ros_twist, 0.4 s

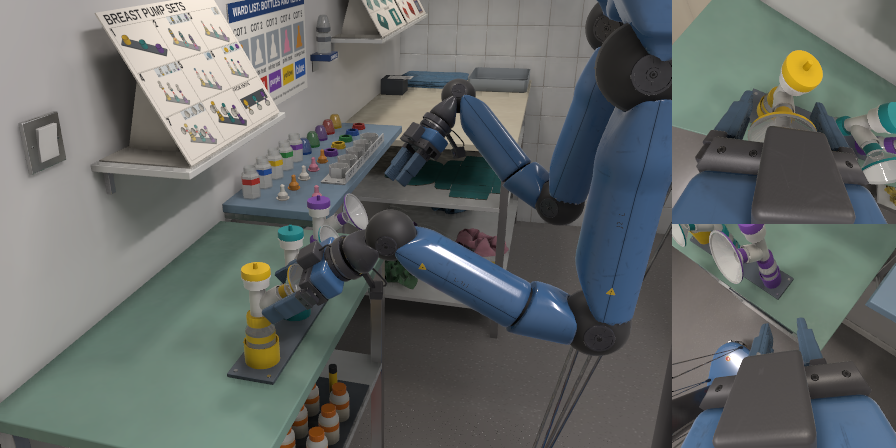R 490 -251 1007, 50 50 -71, 71 -71 0, 36. L 577 239 959, 83 0 -56, 14 -97 22, 84. Base. Camera 190 1126 1485, 28 -88 -39, -95 -30 -2

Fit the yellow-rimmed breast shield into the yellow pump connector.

right_twist: {linear: {x: 0.000, y: 0.000, z: 0.000}, angular: {x: 0.00, y: 0.00, z: 0.00}}
right_gripper: {position: 0.036}
left_twist: {linear: {x: -0.033, y: 0.027, z: 0.134}, angular: {x: 0.01, y: 0.00, z: -0.01}}
left_gripper: {position: 0.084}
cmd_vel: {linear: {x: 0.000, y: 0.000}, angular: {z: 0.000}}
